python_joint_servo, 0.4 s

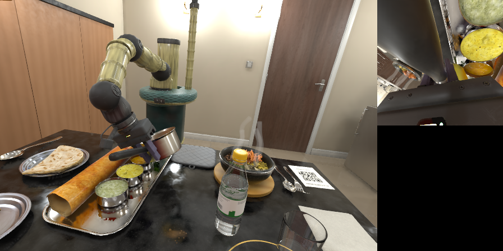R joints 4 71 22 54 10 68 5, 664 160 107, -23 48 -84, -13 -88 -47, 25. Torso joints 678. Camera 1145 326 391, -94 -12 -32, -15 99 8
arm.servo_j([0.074, 1.244, 0.385, 0.943, 0.177, 1.193, 0.084])
arm.gripper.move(0.025)
torso.move(0.678)

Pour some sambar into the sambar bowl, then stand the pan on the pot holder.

arm.servo_j([0.084, 1.253, 0.397, 0.931, 0.183, 1.221, 0.065])
arm.gripper.move(0.000)
